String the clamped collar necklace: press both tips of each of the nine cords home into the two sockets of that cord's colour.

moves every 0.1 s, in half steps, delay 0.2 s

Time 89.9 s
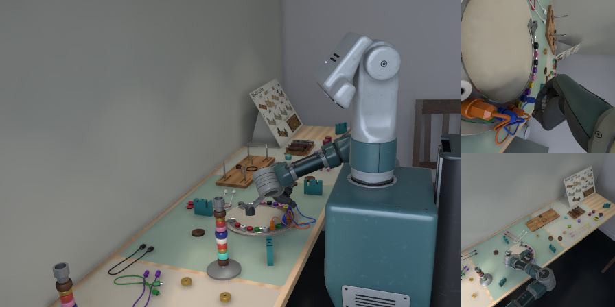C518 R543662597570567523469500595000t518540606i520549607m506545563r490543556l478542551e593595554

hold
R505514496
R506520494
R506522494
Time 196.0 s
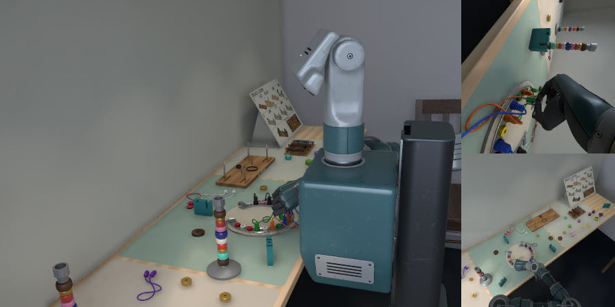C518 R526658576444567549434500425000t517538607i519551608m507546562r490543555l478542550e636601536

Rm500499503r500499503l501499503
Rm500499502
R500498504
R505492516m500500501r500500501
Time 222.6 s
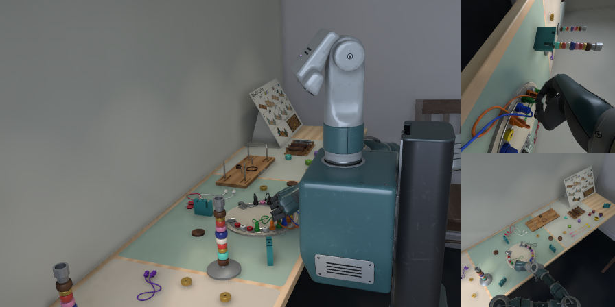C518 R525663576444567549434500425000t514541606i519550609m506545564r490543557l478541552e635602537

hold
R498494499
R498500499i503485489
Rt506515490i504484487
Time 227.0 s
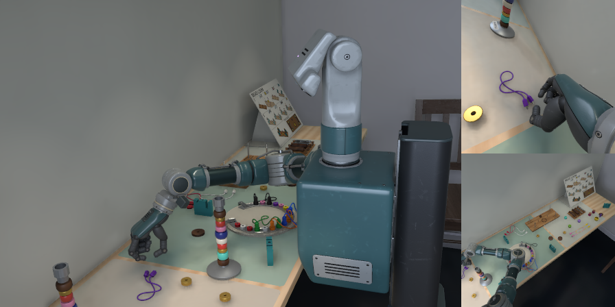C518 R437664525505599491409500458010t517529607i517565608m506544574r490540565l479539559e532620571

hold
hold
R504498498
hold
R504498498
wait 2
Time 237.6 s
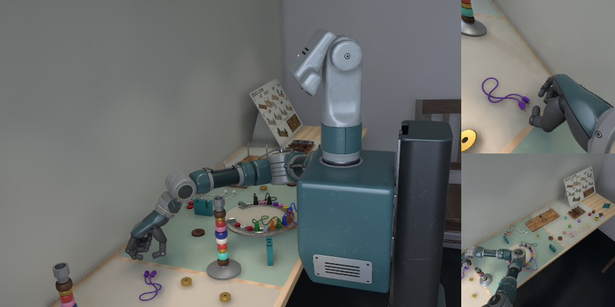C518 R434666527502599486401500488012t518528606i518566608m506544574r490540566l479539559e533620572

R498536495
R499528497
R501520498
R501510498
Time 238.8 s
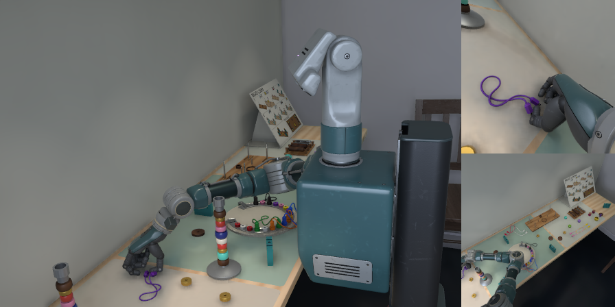C518 R433675523501599485400500490011t517528606i518566608m506544574r490540566l479539559e531625569

R501500498
hold
Rt500503500i500497500
R502500497t500505500i500495500
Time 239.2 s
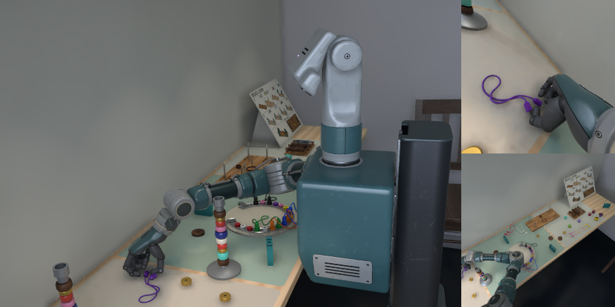C518 R433675522502599485400500490012t517528607i518566608m506544574r490540566l479539559e531625569

R504502498i500495500
Ri500495500
Ri501495500
Rt500502500i501495500
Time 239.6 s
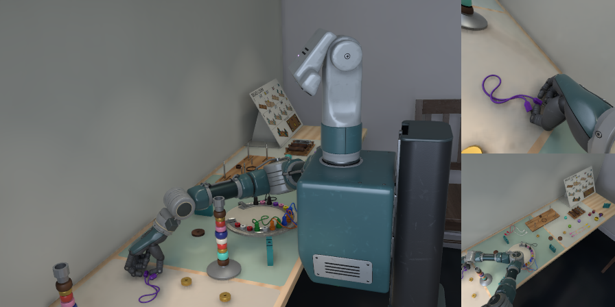C518 R433675522501599485400500490006t518532606i518562608m506544574r490540566l479539559e531625569

Rt500503500i500499500
Rt501507496i502492495m500500499r500500499l500500499
Rt502517490i503484489m500500497r500500497l500500497
Rt503523485i505478483
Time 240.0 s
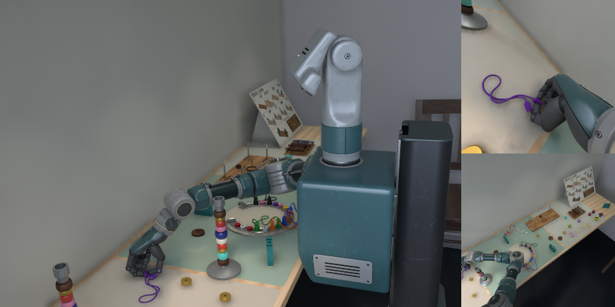C518 R433675522501599485400500490003t518533606i518559608m506544574r490540566l479539559e531625569

Rm500500497r500500497l501500497
Rt503523486i504478485m500500497r500500497l501501498
Rm500500497r500500497l501501498
R504502498i505477484m500500497r500500497l500500498
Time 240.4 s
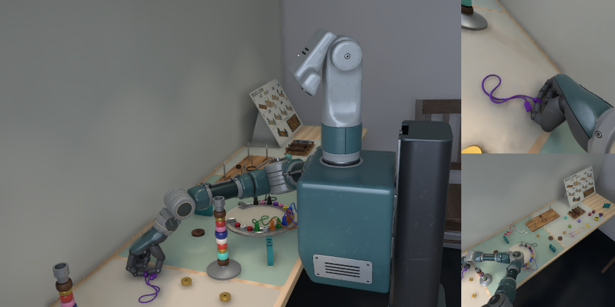C518 R433675522501599485400500490000t518536605i519557607m507544570r490540563l479539556e531625569

hold
Rt503523484i505477483m500500497r500501497l500500498
R502498497
R502490497m500500497l500501498
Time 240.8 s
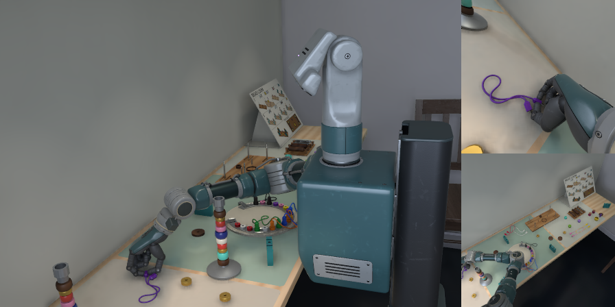C518 R434675522501599485400500490000t518536606i519557608m507544567r491540559l479540554e531625569

R502478497m500501498r499501498
R502462497
R504448498502500501500
R505436496503500499500m500500499r500502499l500501499
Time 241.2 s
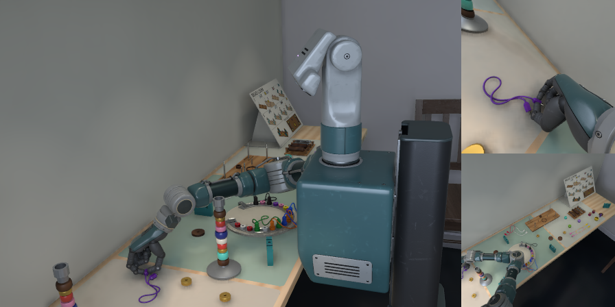C518 R434671522502599485400500490000t519536606i519557608m507545563r490541556l478541551e531623570

R504424493503500499500e490464510
R504410493504500500500
R506398494506500501500
R507386492
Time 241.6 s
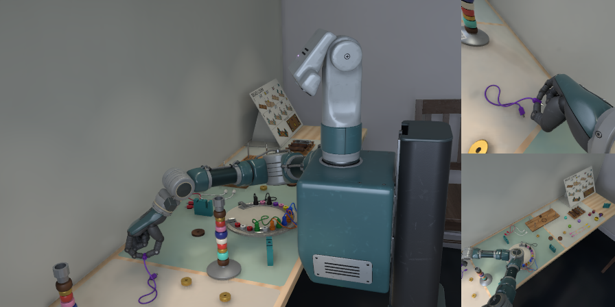C518 R434658521501599487400500490000t519536606i519557608m507545563r490543556l478542551e530619571

R508376491505500498500
R508368491507498499500
R512368495509500500500
R518374501507502499500e483434502
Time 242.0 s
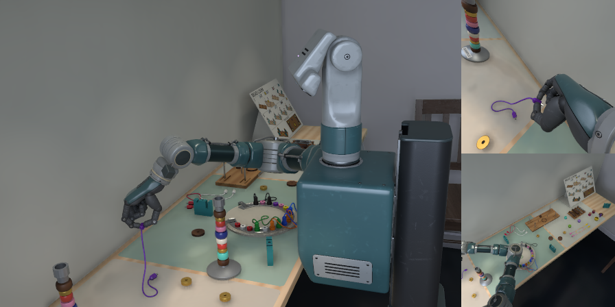C518 R435635521501600491400500491000t519536606i519557608m507545562r490543556l478542550e526610572

R527384509507506499500
R534394517506508501500
R544406525504512500500
R550416533504514500500
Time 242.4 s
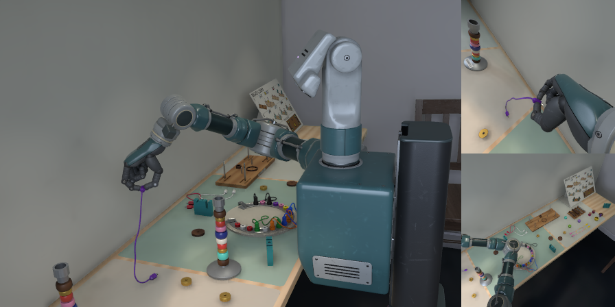C518 R439609522500600496400500493000t519536606i519557608m507545562r490543556l478542550e522597572

R559426542503518499500
R568436550503520499500
R578450560503522499500
R586460567503524499500
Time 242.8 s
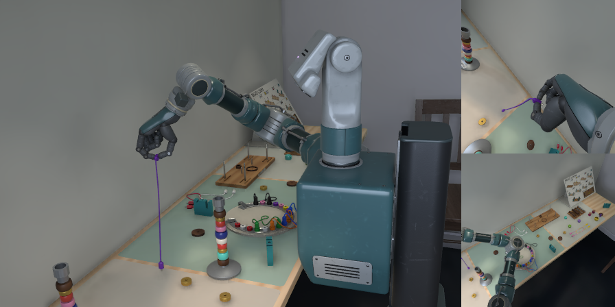C518 R450593531500600498400500504000t519536606i519557608m507545562r490543556l478542550e527588575

R593470575501528498500e593492523
R598478578501530498500e600494518
R599484581501530498500e608498513
R599488581501530498500
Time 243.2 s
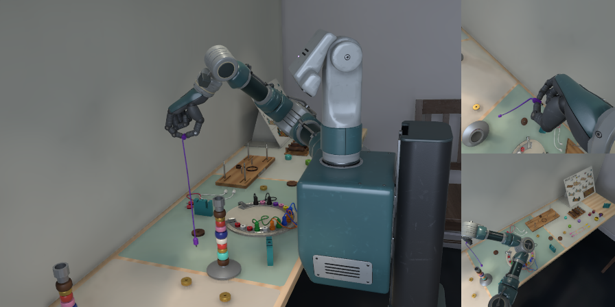C518 R467585546500600500403500523000t519536606i519557608m507545562r490543556l478542550e543585579

R601490582500532500500
R601494582500532500500
R601498582501530498500
R601500582501530498500
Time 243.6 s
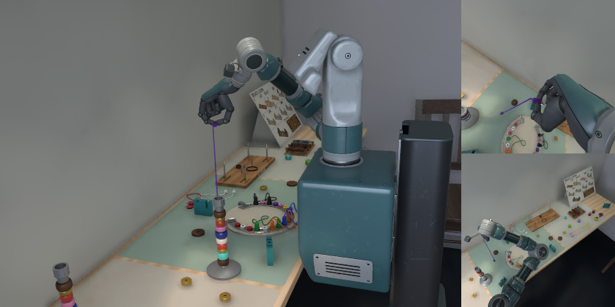C518 R488583564499600499410500544000t519536606i519557608m507545562r490543556l478542550e565586581

R596502577501530498500
R591502575500528500500
R580504566501524498500
R572504559501522498500e564508472
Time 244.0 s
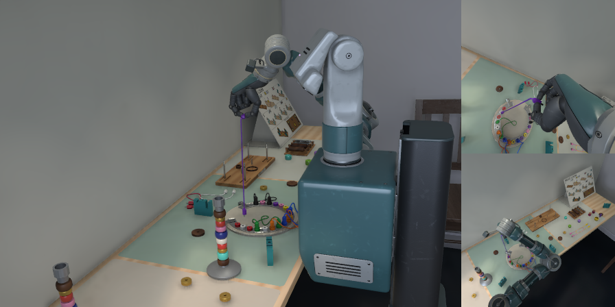C518 R508583582500600499422500562000t519536606i519557608m507545562r490543556l478542550e587588577

R562504549501520498500e548508476
R554504542502518501500e540508479
R543504534502514501500e534506480
R534502526500510500500t502522484i505477481
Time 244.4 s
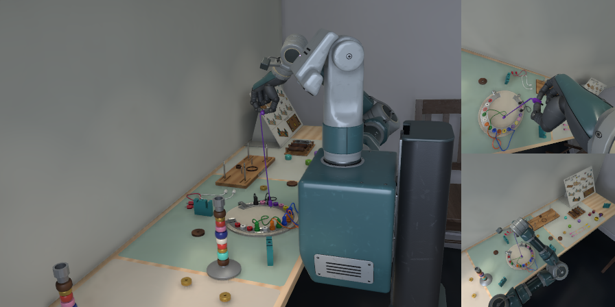C518 R522584594500600499432501573000t519536606i519557608m507545562r490543556l478542550e600589572

R522500517501506498500
R513500510501504498500
R507500504
R503498499500502500500
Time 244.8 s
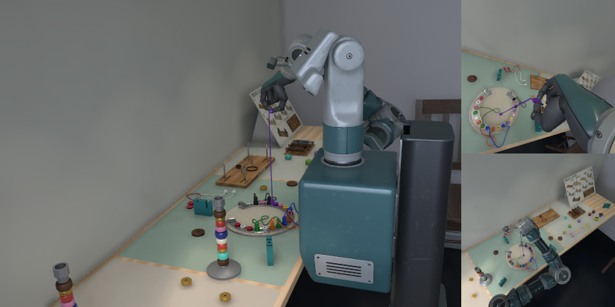C518 R529585600500600500437500578000t519536606i519557608m507545562r490543556l478542550e605590569

hold
hold
hold
hold
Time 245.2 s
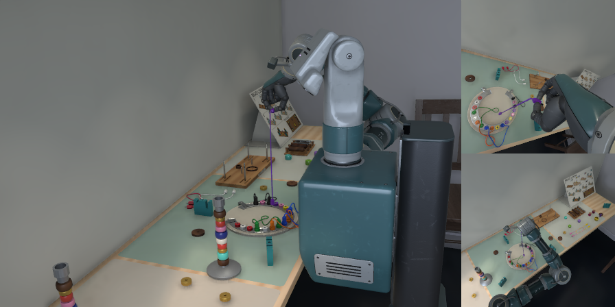C518 R529585600500600500438500578000t519536606i519557608m507545562r490543556l478542550e606590569

R499500497
R498500496
hold
hold
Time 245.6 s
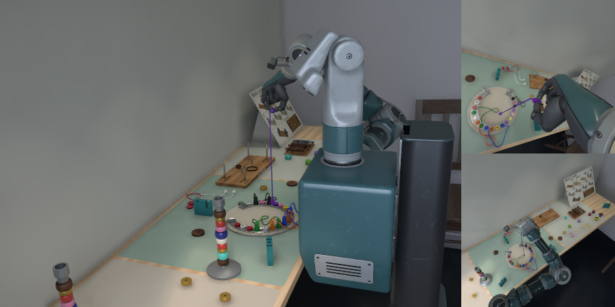C518 R529585600500600500438500578000t519536606i519557608m507545562r490543556l478542550e606590569

hold
hold
hold
R499510497
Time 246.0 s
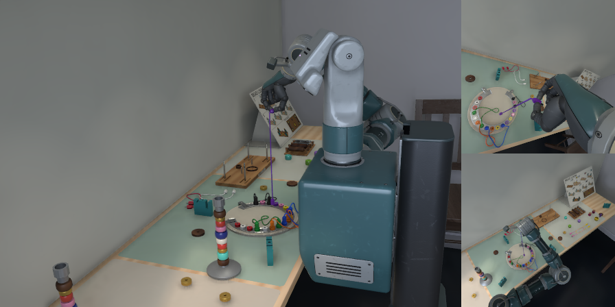C518 R529585600500600500438500578000t519536606i519557608m507545562r490543556l478542550e605590569

R498522499502502501500
R496538500501504503500
R493548501499504502500
R485556503499508502500
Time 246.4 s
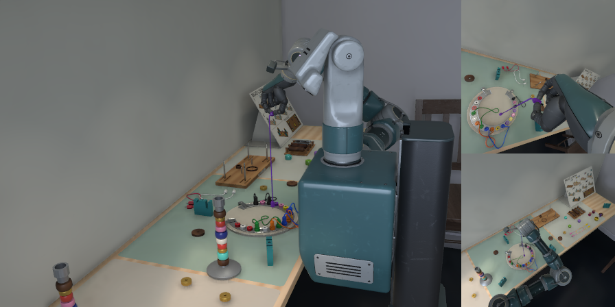C518 R529588600500600500439500579000t519536606i519557608m507545562r490543556l478542550e607590568

R475558507500510500500
R462550511499512502500
R452538516499514502500
R440524521499516502500
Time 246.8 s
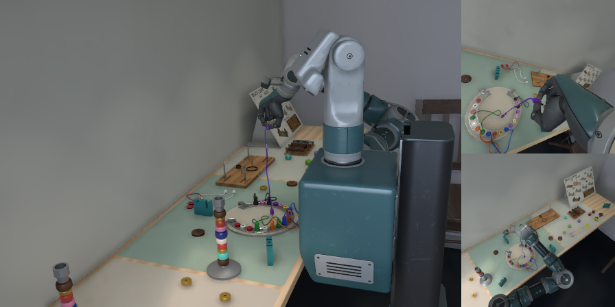C518 R525600602499600499443500582000t519536606i519557608m507545562r490543556l478542550e611590565

R432512523499518502500
R429504524498518503500
R429502524500518504500
R429504524501520503500
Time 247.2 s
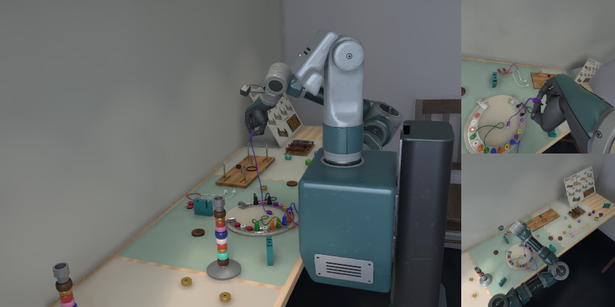C518 R512605606498600498453500588000t519536606i519557608m507545562r490543556l478542550e602589571

R432506523499520502500
R438514520498520503500
R448526514500520504500
R459542507501522503500
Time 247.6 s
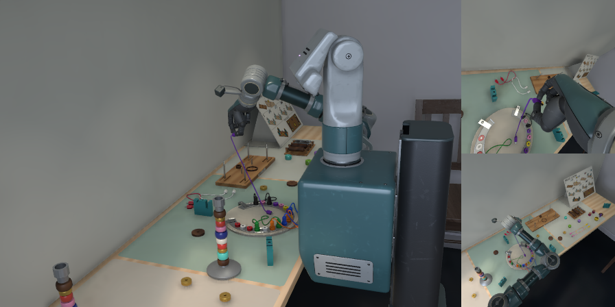C518 R497606612496600498466501594000t519536606i519557608m507545562r490543556l478542550e586590578

R468554500501524503500
R478568494500524504500
R487580490500524504500
R496584486500526504500
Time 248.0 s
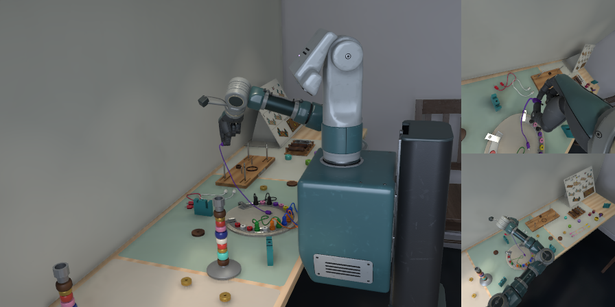C518 R489616613493600499482500598000t519536606i519557608m507545562r490543556l478542550e577591580

R501586482501526503500
R507584476500526504500
R513584473500526504500
R519580470500528504500
